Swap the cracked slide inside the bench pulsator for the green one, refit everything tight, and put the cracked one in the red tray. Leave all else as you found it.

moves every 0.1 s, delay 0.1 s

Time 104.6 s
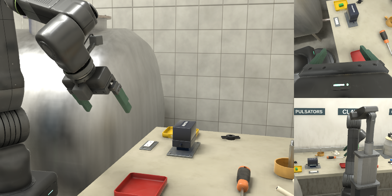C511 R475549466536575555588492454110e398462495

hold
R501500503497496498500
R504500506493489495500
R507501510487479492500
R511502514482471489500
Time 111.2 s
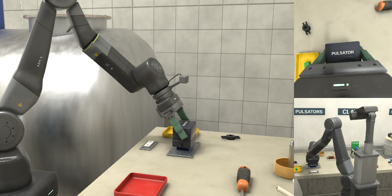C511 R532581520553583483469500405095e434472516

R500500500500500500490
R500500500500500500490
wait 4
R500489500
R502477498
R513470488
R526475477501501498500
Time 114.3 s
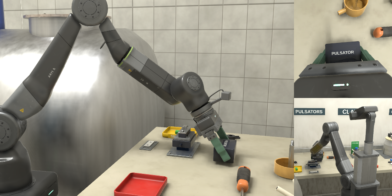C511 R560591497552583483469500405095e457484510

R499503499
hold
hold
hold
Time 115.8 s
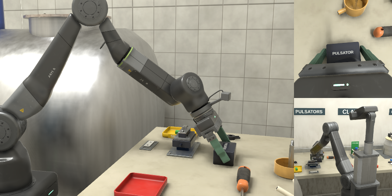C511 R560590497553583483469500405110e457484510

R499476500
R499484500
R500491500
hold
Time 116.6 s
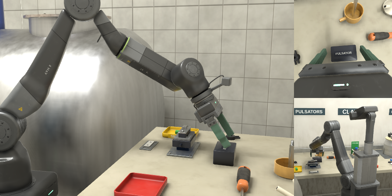C511 R560580496552584482468500405110e452481509

R500500473505528505460
R500500466506536506500
R500502463506541505500
R500503463504542504464
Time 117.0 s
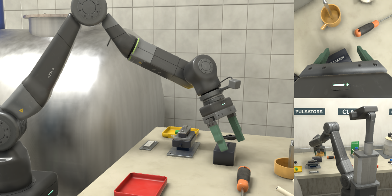C511 R560580482531589468424504435070e460486507

R500504464503543504500
R499503464502543503500
R499503465500542502500
R499503468499540502500
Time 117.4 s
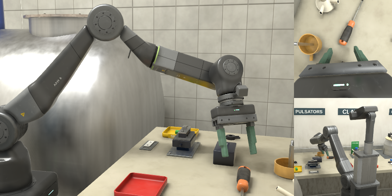C511 R560582469507592460401501486062e469495504

R499503475498532501500
R498501482498522500500
R498499492499511500500
R499499497
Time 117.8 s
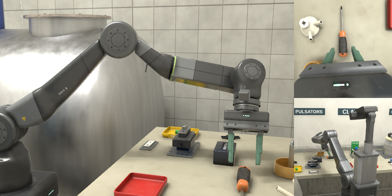C511 R560583459488591460404500528055e479506499

hold
hold
R499505500
R499511500
R499517500
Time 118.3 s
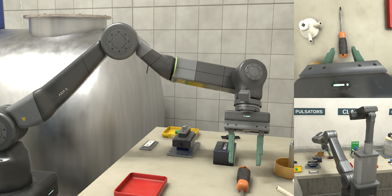C511 R560584459488591460404500529055e480507498

R499519500
R499517500
R499511500
R499505500
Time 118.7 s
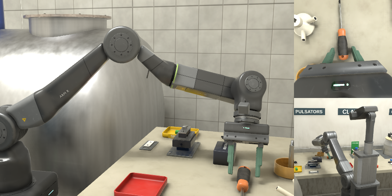C511 R560592459488591460404500529055e482509498

hold
hold
hold
R500499500500501500460
hold
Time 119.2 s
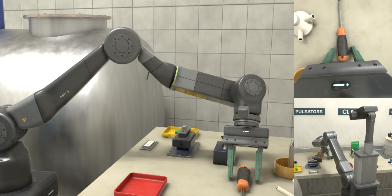C511 R560593459488591460404500529055e482510498

hold
hold
hold
hold
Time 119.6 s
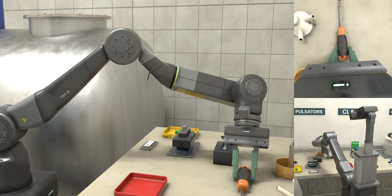C511 R560593459487591460404500530033e482510498

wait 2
R499488500500500499500
R499476500499501498500
R498463500494510493500
R498458501489520487500
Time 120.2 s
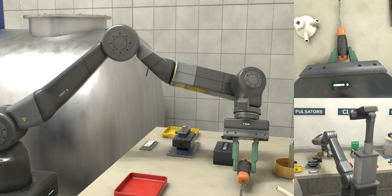C511 R560584459489590457407505535032e479506499

R498462503484530481500
R498473504480536476500
R498479504479537473500
R497479504479536470500
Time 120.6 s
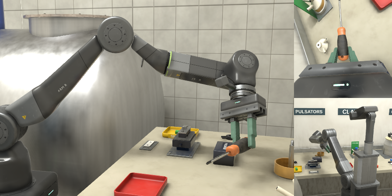C511 R560572460492580441435541565032e477503503

R496478504479534466500
R497479504479531464500
R497478504480528461500
R498479505481526459500
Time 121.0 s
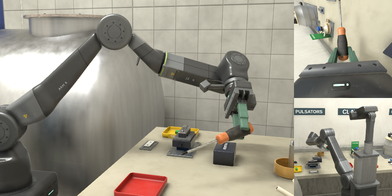C511 R559563462495562422501578562032e475501508

R498478505482523457500
R498479505483520456500
R497478505484516454500
R497478506485513452500
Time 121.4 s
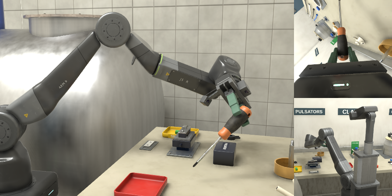C511 R558554464501541409567568531032e473499512

R498482505487510453500
R498488505489507457500
R498493504491503467500
R498497503494501478500
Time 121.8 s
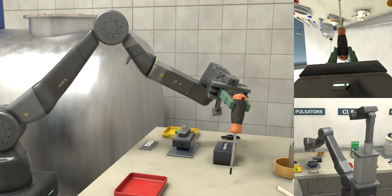C511 R558548467510518402599510511032e471498514

R499499501497501488500
hold
hold
hold
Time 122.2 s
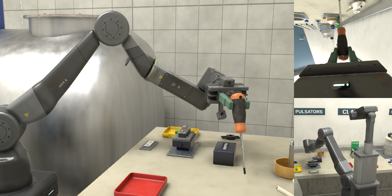C511 R558548467510514402599500511032e472498514

hold
R498507500
R498516501502500500500
R498520509508500501500
R497519518516500502500
R496518524521500502500
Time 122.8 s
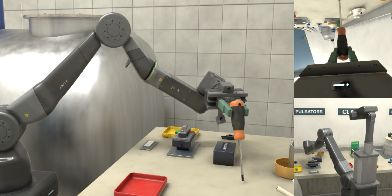C511 R558554469510519402599500510032e472499515

R495522526525500503500
R496522525525500504500
R497520524524500502500
R497520520520500502500
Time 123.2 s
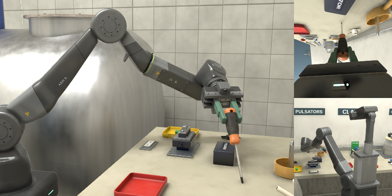C511 R556563481509552415599500511032e468496519

R497516515516500501500
R498510509510499501500
hold
R499501500503500500500
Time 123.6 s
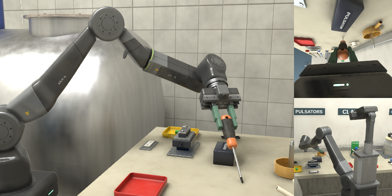C511 R555568487508565424599500511031e467495520

hold
R499499500
R499491500
R497481501504502498500
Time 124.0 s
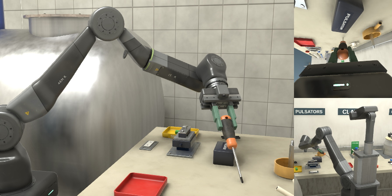C511 R556567487508567426599500511031e467494520

R487469508511511491500
R477462517518521484500
R471459524524528480500
R469459527527532480500
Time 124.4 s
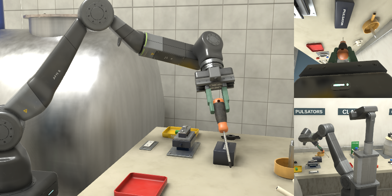C511 R549555492505579439598484488031e460488518

R467457528529534483500
R467458528529534486500
R468463528528533491500
R469472527526530496500
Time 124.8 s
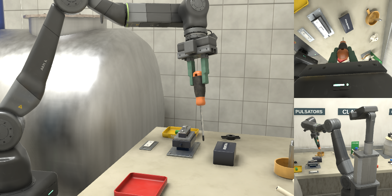C511 R534536507505598480569482430031e439473512

R476485521519524500500
R483497513512516503500
R491502507506508503500
hold
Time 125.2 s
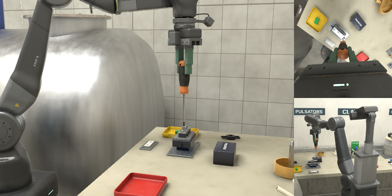C511 R526532513500600500549500413031e434471509

hold
R499499499500500500500
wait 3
R498499499
hold
R499499499
hold
hold
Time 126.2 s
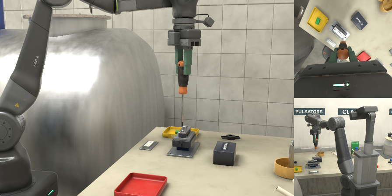C511 R526532513500600500548500412031e434471509

R499504500
R500509501
R500510501
R499508500500496500500
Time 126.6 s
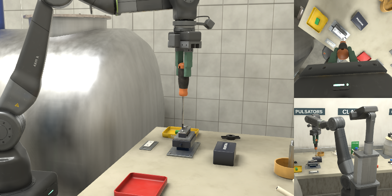C511 R527535514500600500548500412031e435471509

R499504500501476500500
R499503499500455500500
R499503499500445500500
R500503499500443500500
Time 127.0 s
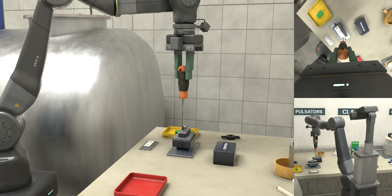C511 R527536514500600500581500442031e434471509

R500503499500443500500
R500502499500442500500
R500502499500442500500
R500502499500443500500
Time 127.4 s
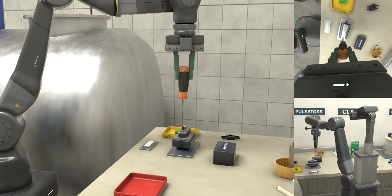C511 R527536513499600501597500524031e435471509

R500502499500443500500
R501502499500442500500
R501502500500442500500
R500502500500443500500
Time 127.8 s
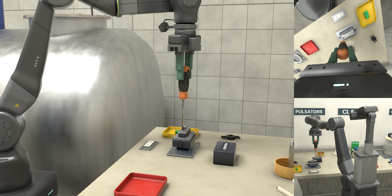C511 R527536513499600501555500583031e435471509

R500502500500443499500
R500502500500442499500
R500502500500442499500
R500502500500443499500
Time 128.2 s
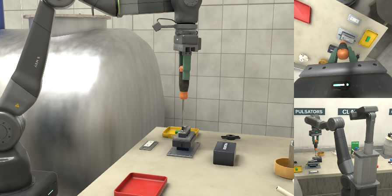C511 R527536513498600500473500596031e436472510

R500502500500443499500
R500502501500443499500
R500502501500442500500
R500502500500442500500
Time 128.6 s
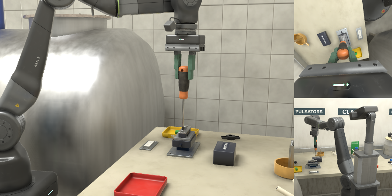C511 R527536514499600499410499543031e436472510

R499502500501443499500
R499502500501447499500
R499502500500466499500
R500502500500487500500
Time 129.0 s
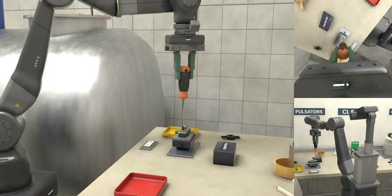C511 R527536514499600499407499462031e435471510

hold
hold
R499499500
R499496500500504499500
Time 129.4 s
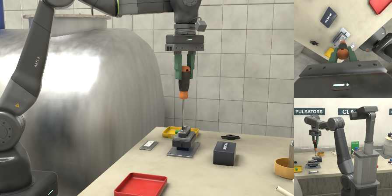C511 R527536514499600499412499452031e435471510

R499496500500524499500
R500497500501545499500
R499498499500555499500
R499499499500557500500
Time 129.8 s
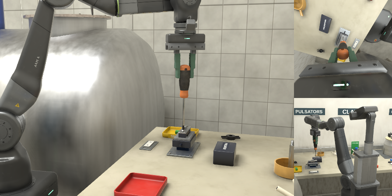C511 R527535514500600500400500495031e435471510

R499499499500557500500
R499499499500557500500
R499499499500557500500
R499499499500557500500
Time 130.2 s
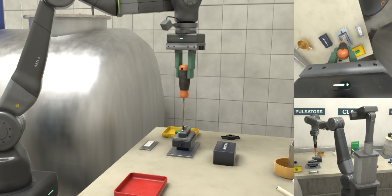C511 R527535514499600500431500572031e435471510

R498499499500557500500
R498499499500557500500
R498499499500557499500
R499499499500557499500
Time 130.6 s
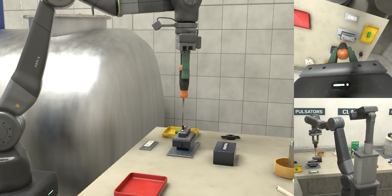C511 R527535513499600500509500600031e436472509

R498499499500557500500
R498499499500557500500
R498499500500557500500
R498498500500557499500
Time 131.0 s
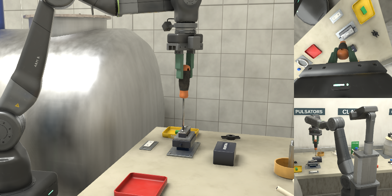C511 R527535513499600500581501558031e435471509

R498498500500557499500
R498499500500557500500
R498499500500557500500
R499499500500557500500
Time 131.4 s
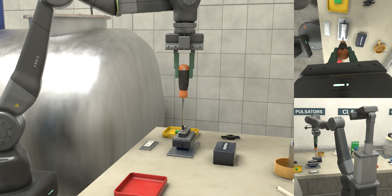C511 R527535513499600500594501467031e435471509

R499499500500557499500
R499500500500553499500
R498501500500533500500
R498503500500508500500
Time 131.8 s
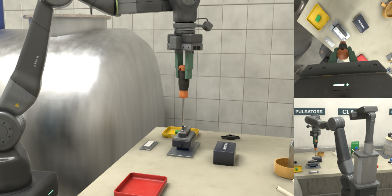C511 R527536514500600500550500413031e434471509

R499503500500478500500
R499501499500455500500
R499501499500445500500
R499501499500442500500
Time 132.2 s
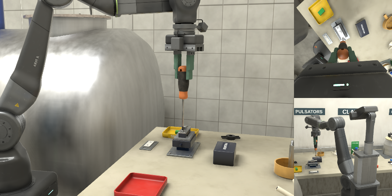C511 R527536513500600500581500442031e434471509

R500501499500442500500
R500501499500442500500
R500501499500442500500
R500501499500442500500
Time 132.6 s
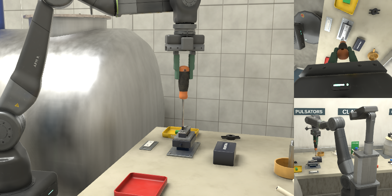C511 R527536513499600501597500523031e435471509

R500501499500442500500
R500501499500442500500
R500501500500442500500
R500501500500442500500
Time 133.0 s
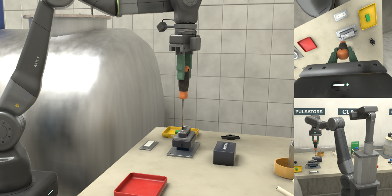C511 R527536513499600500546500589031e435471509

R500501500500442499500
R500501500500442499500
R500501500500442499500
R500501500500442500500
